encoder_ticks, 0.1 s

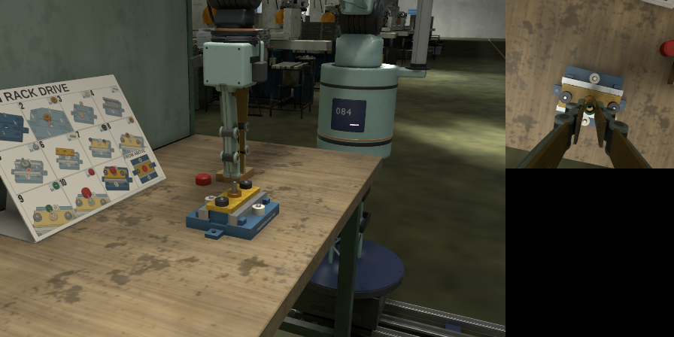R joints 1 61 66 0 54 84, 1020 -24 123, -1 0 -100, -100 -9 1, 21. Torso joints 235. Base. Camera 1849 387 401, -87 -39 -30, -41 91 1
2063,2737,2796,2044,2665,3000,21,235,0,0,2048

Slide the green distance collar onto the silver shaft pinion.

2064,2734,2807,2048,2650,2995,11,235,0,0,2048
